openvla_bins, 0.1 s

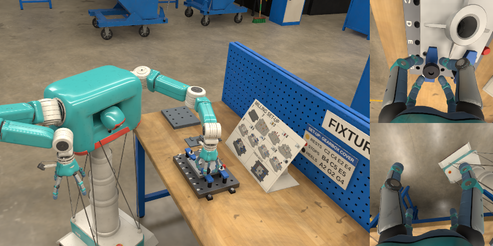R -445 241 1290, -7 84 53, 48 -44 76, 126, tips 0 -73 123, 72 0 123, 0 72 123, -72 0 123. L 100 214 1526, -7 85 53, 26 -49 83, 45, tips 0 29 123, 30 0 124, 0 -30 123, -29 0 123. Base. Camera 1079, 6 -85 -53

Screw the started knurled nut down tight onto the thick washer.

128 128 128 128 128 128 255 128 128 128 128 128 128 128 128 128 128 128 128 128 128 128 128 128 128 91 128 128 128 128 128 128 128 128 128 128 128 128 128 128 128
